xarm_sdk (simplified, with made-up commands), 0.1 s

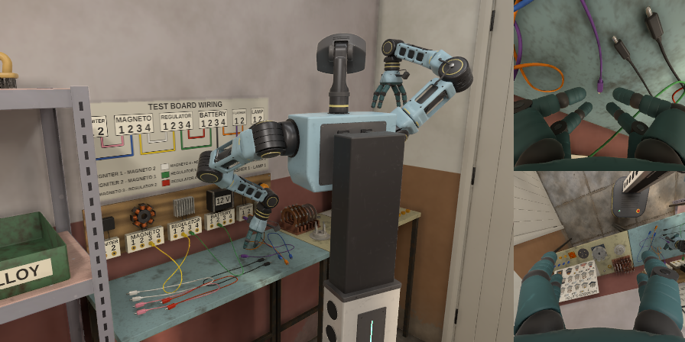R 266 -394 624, 0 0 -100, 0 100 0, 112, tips 19 -66 131, 19 66 131, -19 66 131, -19 -66 131. L 392 175 56, 17 30 -94, -88 48 -1, 29, tips 19 23 109, 19 -23 109, -19 -18 131, -19 18 131. Base. Camera -946 686 692, 90 -37 -22, -38 -93 -1
right.set_servo_cartesian([266.0, -393.9, 624.1, 179.9, -0.1, -180.0])
right.set_gripper_position(850)
right.move_thumb(18.6, -65.8, 131.2)
right.move_index(18.6, 65.7, 131.2)
right.move_middle(-18.6, 65.7, 131.2)
right.move_ring(-18.6, -65.7, 131.2)
left.set_servo_cartesian([392.2, 175.4, 55.7, -179.7, 20.4, -118.7])
left.set_gripper_position(223)
left.move_thumb(18.6, 22.7, 109.1)
left.move_index(18.6, -22.9, 109.1)
left.move_middle(-18.6, -18.0, 131.4)
left.move_ring(-18.6, 18.2, 131.3)
base.move(0.0, 0.0, 0.0)

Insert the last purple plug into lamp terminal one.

right.set_servo_cartesian([266.1, -393.8, 624.1, 179.9, -0.1, -180.0])
left.set_servo_cartesian([392.1, 175.0, 40.3, -179.8, 20.4, -119.3])
left.set_gripper_position(228)
left.move_thumb(18.6, 23.2, 109.1)
left.move_index(18.6, -23.7, 108.9)
left.move_middle(-18.6, -18.0, 131.5)
left.move_ring(-18.6, 18.1, 131.4)
